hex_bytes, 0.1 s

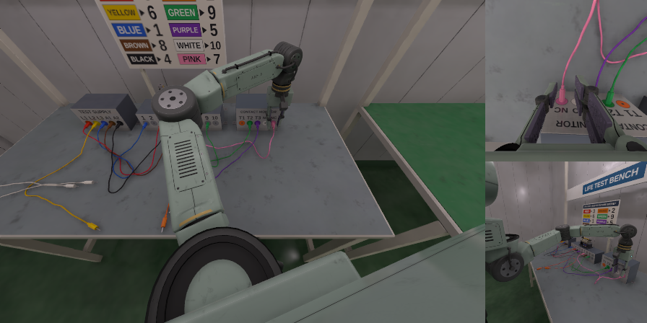R 132 436 549, 0 100 1, -100 0 -6, 31. Base. Head -18 52. Camera 524, 0 79 62, 100 0 0

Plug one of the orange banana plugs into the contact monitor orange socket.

89A8DB7E58007F8695B2B800800800800800
